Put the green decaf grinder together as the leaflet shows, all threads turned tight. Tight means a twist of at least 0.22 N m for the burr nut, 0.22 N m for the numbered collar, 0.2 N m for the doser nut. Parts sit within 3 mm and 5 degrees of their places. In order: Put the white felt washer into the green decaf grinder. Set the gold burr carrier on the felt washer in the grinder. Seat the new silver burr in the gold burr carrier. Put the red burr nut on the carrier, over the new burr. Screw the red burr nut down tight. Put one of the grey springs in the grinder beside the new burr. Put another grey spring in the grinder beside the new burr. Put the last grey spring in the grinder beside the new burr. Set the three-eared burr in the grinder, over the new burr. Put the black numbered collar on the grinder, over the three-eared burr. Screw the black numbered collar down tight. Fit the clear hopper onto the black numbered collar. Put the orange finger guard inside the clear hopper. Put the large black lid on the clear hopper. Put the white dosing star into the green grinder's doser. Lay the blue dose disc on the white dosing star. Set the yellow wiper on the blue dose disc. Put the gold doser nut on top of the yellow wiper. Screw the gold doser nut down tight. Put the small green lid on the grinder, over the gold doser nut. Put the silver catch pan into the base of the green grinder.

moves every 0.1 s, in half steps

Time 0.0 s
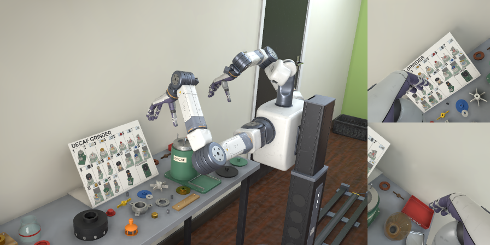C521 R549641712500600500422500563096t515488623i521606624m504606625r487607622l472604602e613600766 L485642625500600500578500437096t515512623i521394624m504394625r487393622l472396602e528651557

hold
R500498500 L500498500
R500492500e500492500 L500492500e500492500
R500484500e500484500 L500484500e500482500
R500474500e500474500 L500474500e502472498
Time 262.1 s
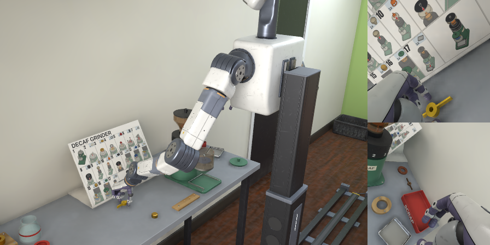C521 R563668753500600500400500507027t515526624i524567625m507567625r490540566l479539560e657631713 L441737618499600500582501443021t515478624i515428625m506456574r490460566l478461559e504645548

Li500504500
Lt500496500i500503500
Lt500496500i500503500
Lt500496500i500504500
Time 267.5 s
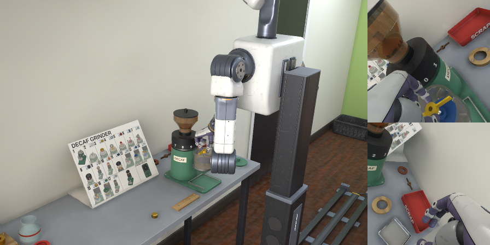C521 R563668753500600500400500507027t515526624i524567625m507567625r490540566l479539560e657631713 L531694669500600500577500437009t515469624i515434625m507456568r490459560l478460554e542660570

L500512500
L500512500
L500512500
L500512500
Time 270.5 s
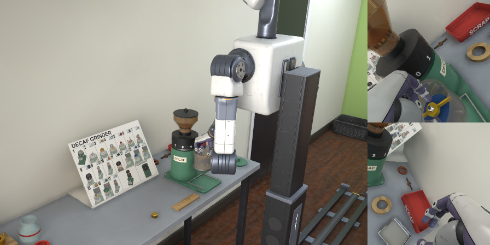C521 R563668753500600500400500507027t515526624i524567625m507567625r490540566l479539560e657631713 L531700668500600500577500437017t515476624i515430625m506457573r490460565l479462559e543660569

L500444500e496502511
L494446492e493500503
L481458477
L462474449
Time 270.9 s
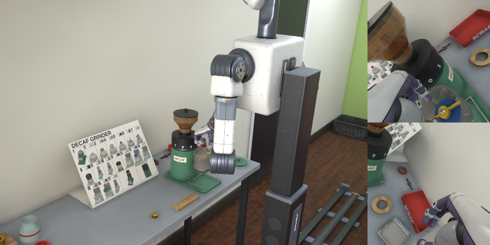C521 R563668753500600500400500507027t515526624i524567625m507567625r490540566l479539560e657631713 L530690667500600500577500437017t515476624i515430625m506457574r490460566l479462559e541660569

L443486423
L434494412
L437498415e453472412
L449500430
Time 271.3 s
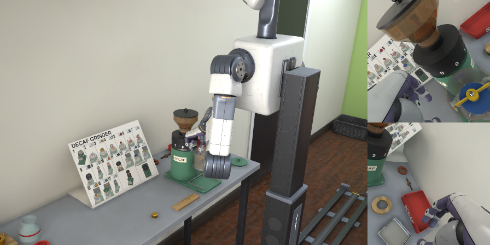C521 R563668753500600500400500507027t515526624i524567625m507567625r490540566l479539560e657631713 L520688653501600500577500437017t515476624i515430625m506457574r490460566l479462559e534656553

L464502452
L479502473
hold
hold
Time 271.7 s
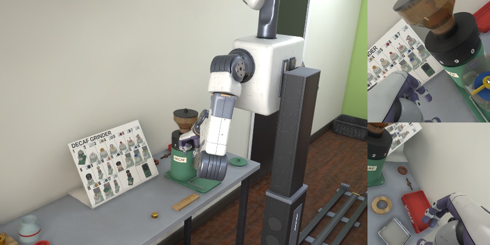C521 R563668753500600500400500507027t515526624i524567625m507567625r490540566l479539560e657631713 L513688644501600500577500437017t515476624i515430625m506457574r490460566l479462559e530653546

hold
hold
Lt500501500i500498500m500500501
Lt500509502i501489502m500499512
Lt500521502i503477502m499487534
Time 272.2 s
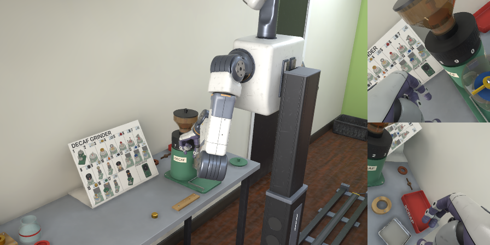C521 R563668753500600500400500507027t515526624i524567625m507567625r490540566l479539560e657631713 L513688644501600500577500437021t515478625i516426626m506457577r490460566l479462559e530653546

Lt500530499i504474500m498458547
Lt500527497i506476497m500446538
Li506486497m502452517
Lm502472502
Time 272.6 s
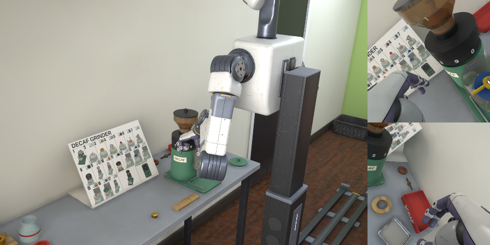C521 R563668753500600500400500507027t515526624i524567625m507567625r490540566l479539560e657631713 L513688645500600500577500437096t515511623i523395625m506401626r490460566l479462559e530653546

Lm501488499
hold
L496502495t500484501i500511501m500511500
L493506488500496500500i500512501
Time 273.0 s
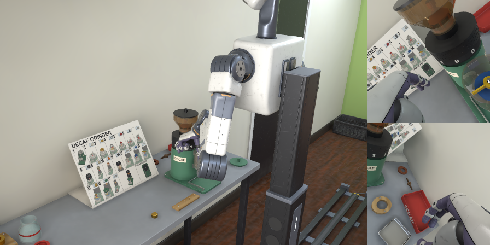C521 R563668753500600500400500507027t515526624i524567625m507567625r490540566l479539560e657631713 L513688644500600500577500437088t515503625i524401626m506400626r490460566l479462559e530653546

L485512478500492500500t500486500i500513500m500511499
L478518469500488500500t500489500i500511500m500511500
L469524458500484500500t500486500i500512500m500512500
L463530450500478500500t500486500i500512500m500512500
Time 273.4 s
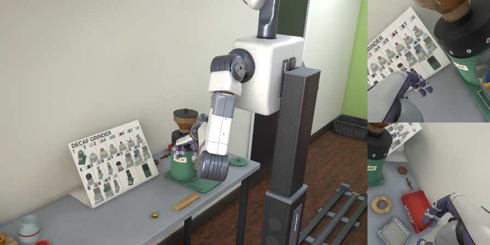C521 R563668753500600500400500507027t515526624i524567625m507567625r490540566l479539560e657631713 L508692638501600500583500444056t515487624i524416626m506415625r490460566l479462559e531650541

L459534443498472501500t500495500i500512500m500512500e507480464
L458536441498468501500t500498500i500505500m500510500e508482468
L457536443500466500500t500498500i500505500m500505500
L455538441500464500500m500503500
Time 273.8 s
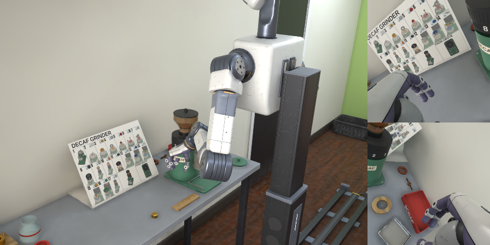C521 R563668753500600500400500507027t515526624i524567625m507567625r490540566l479539560e657631713 L500699626501600500593500463041t515482624i524425626m506425625r490460566l479462559e532647534

L457538443500464500500t501500500i500501500
L458540441498464501500t501495499i500503499m500504499r500500499l500499499
L459542443498462501500t500498500i500502500m500501500r499500500l500499500
L458542444500462500500t500494499i500503499m500503499r500500498l500499499
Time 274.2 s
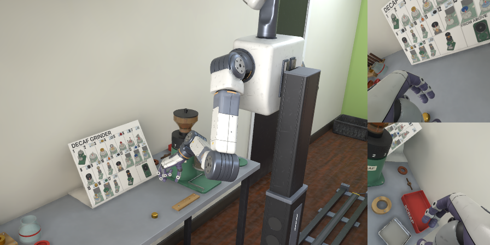C521 R563668753500600500400500507027t515526624i524567625m507567625r490540566l479539560e657631713 L492706616500600500599500484035t516479624i524428625m506428625r490460565l478461558e537645532

L459544446500462500500t499501500i500499500m500499500r500500501l501500501e513500500
L459544446500464500500e510502502
L462546446498466501500t500503501m500498501e511506507
L463548448500468500500e510508510
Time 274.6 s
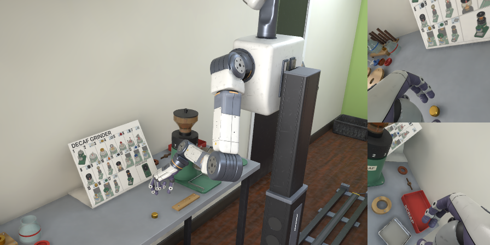C521 R563668753500600500400500507027t515526624i524567625m507567625r490540566l479539560e657631713 L484715606501600500600499508037t515479624i524427625m506427625r490460566l479461559e539646532

L464550452498470501500e507508512
L469550458500474500500
L475546469500480500500
L482540478500484500500
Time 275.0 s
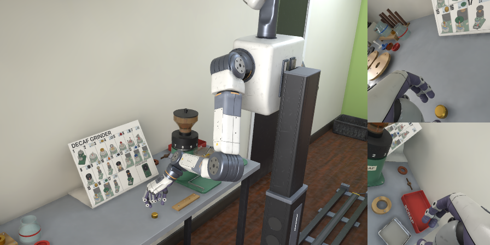C521 R563668753500600500400500507027t515526624i524567625m507567625r490540566l479539560e657631713 L478725597501600501596499527038t515480625i524427625m506427626r490460566l479461559e541647535

L490532488498490501500
L495524494498492501500
L498516497
hold
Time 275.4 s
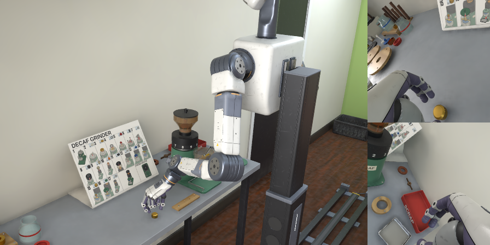C521 R563668753500600500400500507027t515526624i524567625m507567625r490540566l479539560e657631713 L477730595500600500595500532038t515480625i524427625m506427626r490460566l479461559e541649537

hold
hold
L501514502
L501528502t500494500i500504501m500505500
L502534503
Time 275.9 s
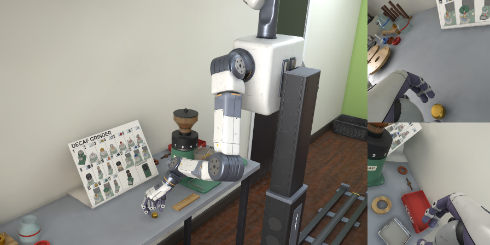C521 R563668753500600500400500507027t515526624i524567625m507567625r490540566l479539560e657631713 L477733596500600500595500532036t515479625i524428625m506428626r490460566l479461559e541650539

L501528502t500494500i500505500m500506500
L500518500t500495500i500507500m500506500
Lt500495500i500506500m500506500
Lt500495500i500506500m500506500
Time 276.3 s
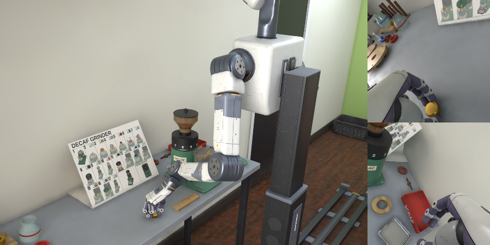C521 R563668753500600500400500507027t515526624i524567625m507567625r490540566l479539560e657631713 L477736596500600500595500532022t515472625i524435626m506435626r490460566l479461559e541651541

Lt500500499i500504500m500501500
Lt500493498i499504499m500503498r500500499
Lt501485496i499506498m500506497r500500497l500500498
Lt501483495i499507497m500507497
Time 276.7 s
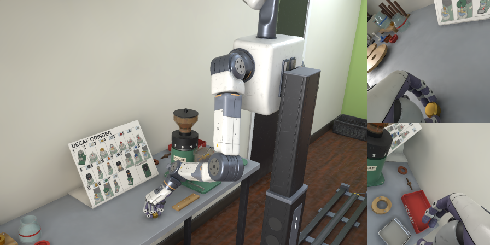C521 R563668753500600500400500507027t515526624i524567625m507567625r490540566l479539560e657631713 L477736596500600500595500532020t515472624i524437626m506436625r490460565l479461559e541651541

L500498500t501487497i499506498m500506498r500500497l501500497
L500490500r500500497
L499476506r500500497l501499498e494496489
L498454520500502500500r500500497l500500498
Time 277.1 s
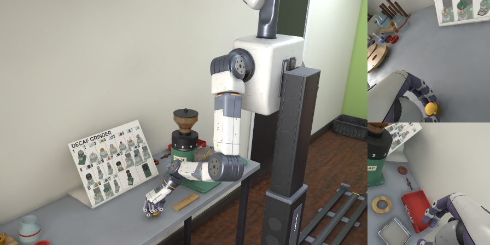C521 R563668753500600500400500507027t515526624i524567625m507567625r490540566l479539560e657631713 L477735596500600500595500532019t515471624i524437626m506436625r490460562l479461556e541651540

L500434538500508500500
L514416563500512500500t502487496r500499497l500500498
L534410581500516500500t502485496i499507498m500507497l500499498
L549412594502520499500t502484495i498508497m500508496r500499498l500499498e504512525
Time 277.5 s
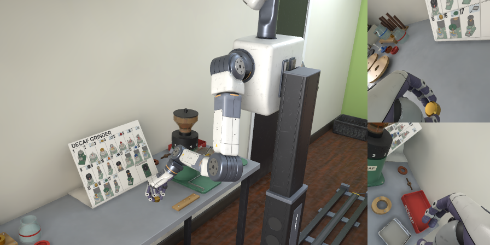C521 R563668753500600500400500507027t515526624i524567625m507567625r490540566l479539560e657631713 L480720607500600500597500525019t515471624i524437626m506436626r490459558l479460553e541651540

L559418596500522500500t502483495i498509497r500499498l500499498e504514530
L565426597500522500500m499508497e506518539
L570430597500522500500r499499499l500499499e512520550
L573434598502524499500e512522557
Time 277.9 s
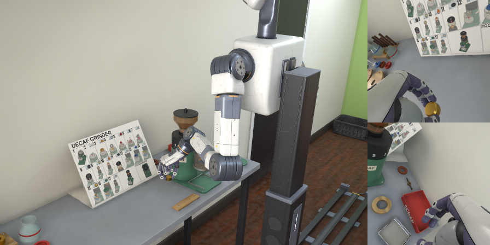C521 R563668753500600500400500507027t515526624i524567625m507567625r490540566l479539560e657631713 L490706623500600500599500513019t515471624i524437625m506436625r490459557l478459551e542654548

L577438600500524500500e514522563
L579444598500524500500r500498499
L582446599500524500500
L584452599502524499500
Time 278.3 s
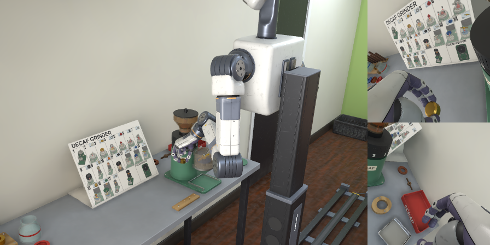C521 R563668753500600500400500507027t515526624i524567625m507567625r490540566l479539560e657631713 L507693645500600500600500494019t515471624i524437625m506437625r490457556l478458551e546658561

L587458599502522499500e523512584
L588470594500518500500e525506582
L584484586500516500500e524502575
L570506565500512500500e508500552
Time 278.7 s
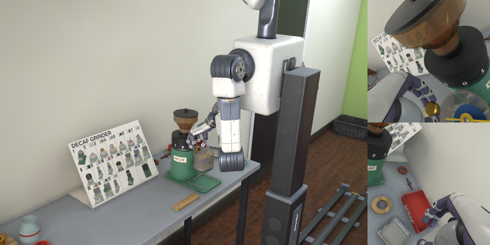C521 R563668753500600500400500507027t515526624i524567625m507567625r490540566l479539560e657631713 L524687663500600500598501481019t515471624i524437625m506437625r490457556l478458551e551660577

L551528541500508497500e487502528
L524540517500504497500e481502508
L507540505
L499526498
